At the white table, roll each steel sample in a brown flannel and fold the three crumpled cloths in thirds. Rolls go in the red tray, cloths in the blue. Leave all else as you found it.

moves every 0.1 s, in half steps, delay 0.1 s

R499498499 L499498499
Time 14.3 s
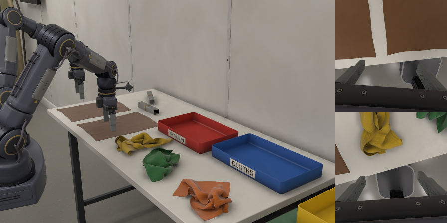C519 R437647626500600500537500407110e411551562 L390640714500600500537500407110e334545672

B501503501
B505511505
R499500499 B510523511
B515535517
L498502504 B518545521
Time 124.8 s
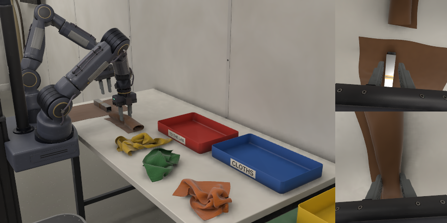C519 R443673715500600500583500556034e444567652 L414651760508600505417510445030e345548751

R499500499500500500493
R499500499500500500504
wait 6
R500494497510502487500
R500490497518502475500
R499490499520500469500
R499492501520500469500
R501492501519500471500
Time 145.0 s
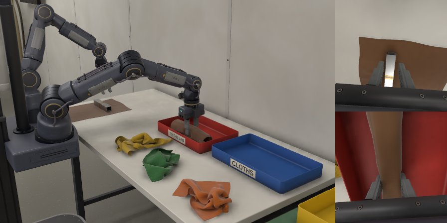C519 R522674668500600500583500556034e461585628 L415651760508600505417510445030e345548751

R501504501
R501502501
hold
R497500500
hold
hold
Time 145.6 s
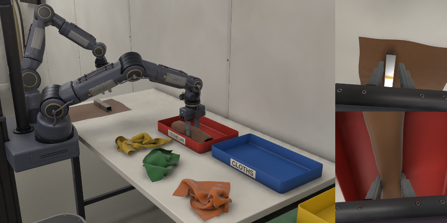C519 R523675669500600500583500556034e462587629 L415651760508600505417510445030e345548751

hold
hold
hold
hold
R497500500500500500520
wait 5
R500498500
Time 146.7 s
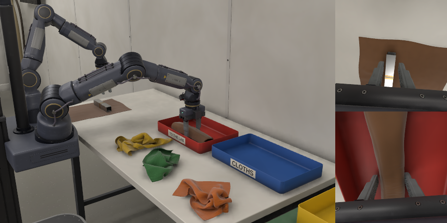C519 R523675669500600500583500556054e462587629 L415651760508600505417510445030e345548751

hold
R497494500
R497484500
R497470500
R499454499
R499438499
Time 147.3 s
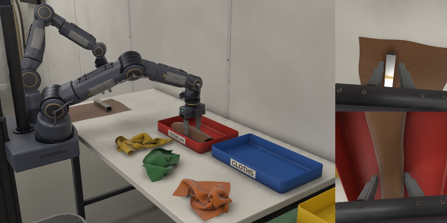C519 R523672669500600500583500556054e461585629 L415651760508600505417510445030e345548751

R497422500
R497430500
R497460500
R497490500
hold
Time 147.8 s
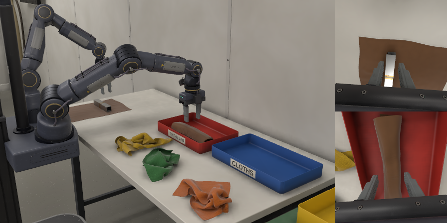C519 R523657669500600500583500556054e458579629 L414651760508600505417510445030e345548751

hold
R476488512e494490494 L493500518500500500505
R454476524 L486500535499500501500
R444470534 L482500545497500503500
R445474536 L485500545498500504500
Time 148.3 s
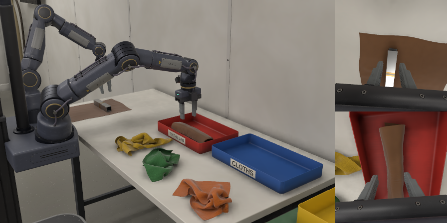C519 R517654672500600500583500556054e456576628 L413651765507600505417509445035e345548752

R448482538 L489502544498500504500
R450486543500500500481 L489504544498500504500
R448492547 L488504542497500503500
R448496553 L489504541497498503500
R449500554 L492504538498500504500
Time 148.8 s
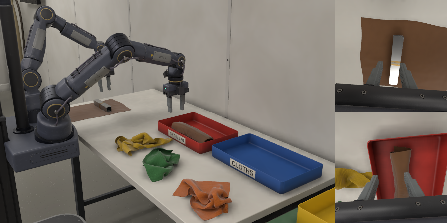C519 R504651684500600500583500556054e451569630 L410652776504600502417504445035e345550756

R449502557 L493504539498500504500
R446502560 L495504538498500504500
R443502562 L495504538497500503500
R443502565 L496506537
R442502567 L499508537
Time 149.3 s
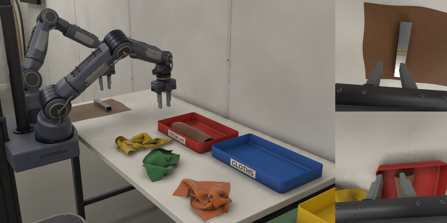C519 R490652699500600500583500555035e448566637 L409654787500600500417500445035e346554760

R442504569 L501510535
R443504568 L501512535
R443504571 L502516537
R443506571 L503518535
R443506571 L504520533
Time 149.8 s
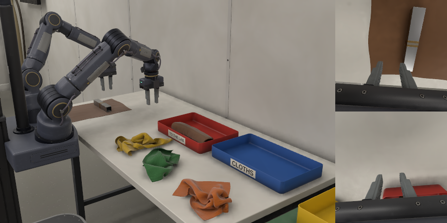C519 R475653718500600500583500556035e446567649 L409657797500600500417500445035e349558765

R443506571 L506520533
R443506571 L508520534
R445508570 L508522534
R448508570 L508524531
R448508570 L509524530
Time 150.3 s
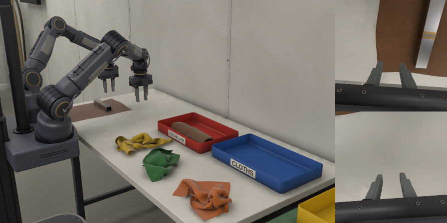C519 R461655737500600500583500556035e441570664 L411663806500600500417500445035e353564770

R452508565e485532553 L505514517
R452508563
R453510561
R456510561
R459512559 L500498497
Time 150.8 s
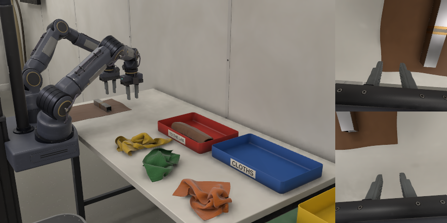C519 R448658755500600500583500556035e436578679 L412666809500600500417500445035e355568772

R462514556
R463520554
R463524552
R463526552
R468524547
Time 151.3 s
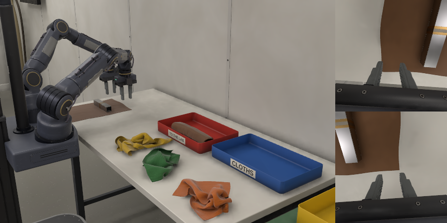C519 R438663770500600500583500556035e427588692 L413666809500600500417500445035e355568772

R480514528
R493504507
hold
hold
hold
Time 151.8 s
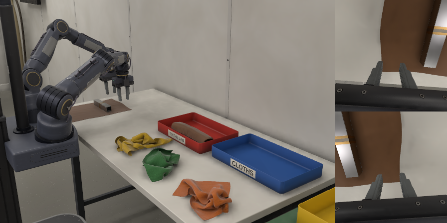C519 R435666775500600500583500556035e422595698 L413666809500600500417500445035e355568772

hold
hold
R502498496
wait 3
R496514496 L500514497
R496530496 L501530499
R497538494 L500536497
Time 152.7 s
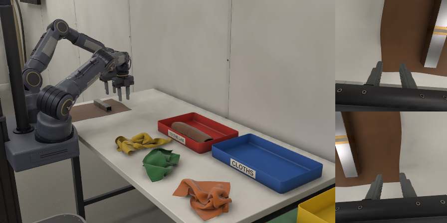C519 R435667775500600500583500556035e422595698 L413667809501600500417501445035e355568772

R499532496501500501500 L500530497501500501500
R497526494 L500524497
R497520497 L500522497
R497518497 L500518497
R500514497 L500512497
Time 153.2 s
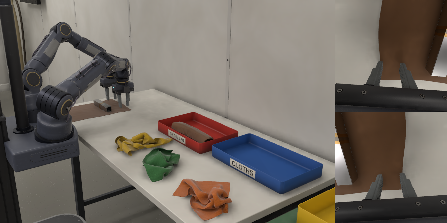C519 R435675775500600500583500556035e423598699 L413675809500600500417500445035e358572774

R500510497 L500508497
R500506497 L499506499
R499502496
hold
hold
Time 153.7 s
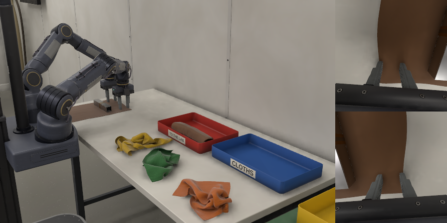C519 R435678775500600500583500556035e423600699 L413678809500600500417500445035e359574775

hold
R500500497500500500495 L500498497500500500496
L500500497
R499500496500500500490 L500500497500500500491
R496500496 L497500497
R494500494500500500496 L496500496500500500495
R494500494 L494500494
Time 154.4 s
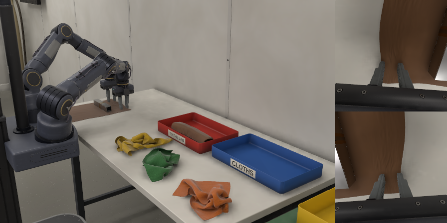C519 R435678774500600501583500556025e423599699 L413678809500600500417500445026e359574775

R494500494500500500496 L493500493500498500496
R494500494 L493500493
R494500494500500500491 L494500494500500503491
R494500494500500500491 L493500496500500503491
R494500494500500500495 L494500494500500500495
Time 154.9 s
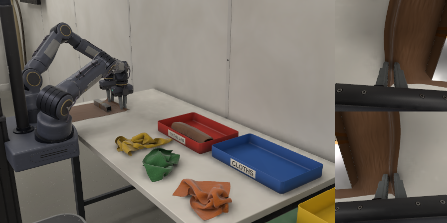C519 R433678774500600500583500555007e424598698 L412678808500600500417500444006e358573775

R492500491 L490500493
R492500491 L489500491
R493500493 L490500493
R494500494
L497500497
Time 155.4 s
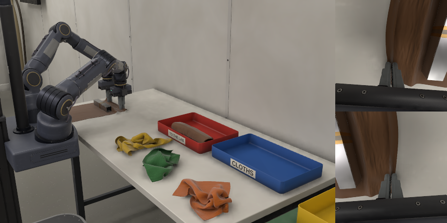C519 R432678773500600500583500555002e424596698 L410678807500600500417500444002e357572774

hold
hold
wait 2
R497494497 L496494496
R496486496 L494486494
R494480494 L494480494
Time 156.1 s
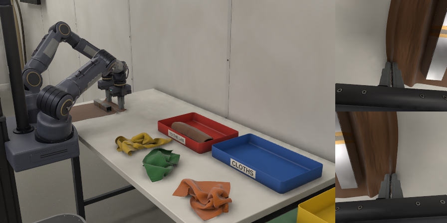C519 R431678772500600500583500555002e424596697 L409678807500600500417500444002e356571774

R496476493 L493476493
R493476493 L490476493
R492476491 L489476491
R490474490504500493500 L489474491504500493500
R490472490509500486500 L489470491509500486500
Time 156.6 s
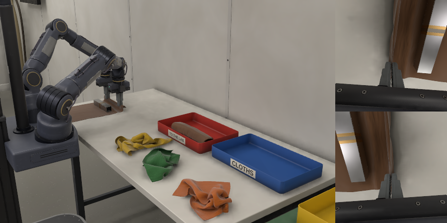C519 R430672771500600501583499555002e424591696 L407672806500600500417500444002e353567772

R487468490512500483500 L486468488512500483500
R483472488512500483500 L485472487512500483500
R482476487513500482500 L483476488515500481500
R481480485515500478500 L479480487515500478500
R478482483516500476500e469452482 L476482484515500478500
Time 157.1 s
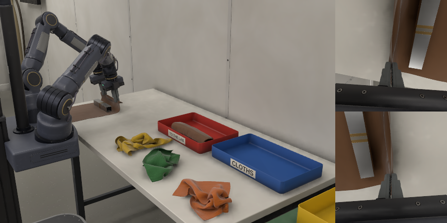C519 R426666769516598511582480554002e420578690 L404665803516598512419520445002e343558766

R476486481516500476500 L476486484515500478500
R476490481515500478500 L478490483515500478500
R474494481513500476500 L474494481516500476500
R474494481513500476500 L474496481516500476500
R476494481515500478500 L475496482516500476500
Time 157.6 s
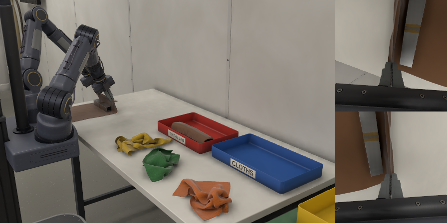C519 R419663764536590524575457550002e409566687 L397663799536590524425543450002e333551759

R478500483515500478500 L478500483516500479500
R479506484513500479500 L479504481513500482500
R479510484513500479500 L482510484513500482500
R481514485513500482500 L482514487512500480500
R482516487510500485500 L483514488510500485500
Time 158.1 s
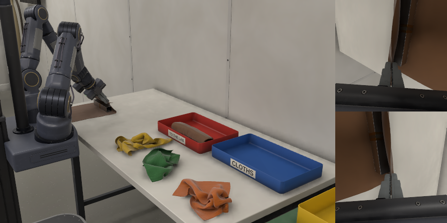C519 R414664761552578535564437544002e391561687 L392665795552578535435562456002e336547753

R485514487509500489500 L483512488509500489500
R486512488507500490500 L486512488507500490500
R489510491506502492500 L489512491506500492500
R493508493 L493506496504500493500
R496502496501500499500
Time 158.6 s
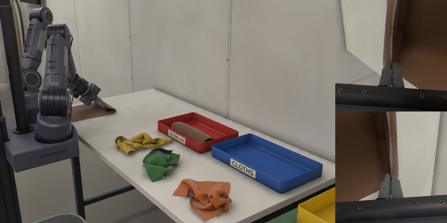C519 R410668758560570540558428539002e378563689 L388668793559570540442571461002e340550757

R500498497 L500498497
hold
hold
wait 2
L500496497
hold
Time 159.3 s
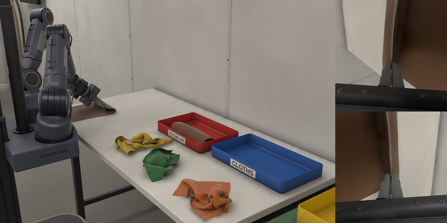C519 R410668758559570540558428539002e377564689 L388668793560570540442572461002e341551758

L500498497
hold
hold
hold
L500498497
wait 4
Le486502505
Le471504511
Le466504513
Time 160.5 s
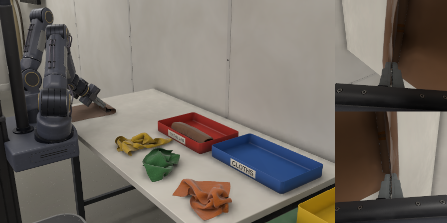C519 R410668758559570540558428539002e377564689 L388668793560570540442572461002e340551758

Le467506515
Le469506513
R500500497500500500528 L500498497500500500528e469508513
R497498497 L497498497e476506509
R494498494 L494498494e487502504
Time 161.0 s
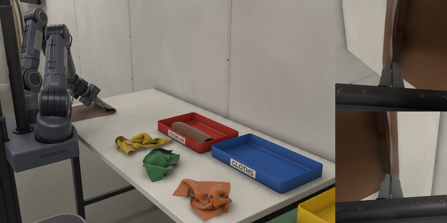C519 R410668758559570540558428539002e377564689 L388668793559570540442572461002e331553761

R493498493
hold
R494498494499500501500 L494496494499500501500
R487496490497500503500 L486496488498500504500
R481492485497500506500 L479492484497500506500
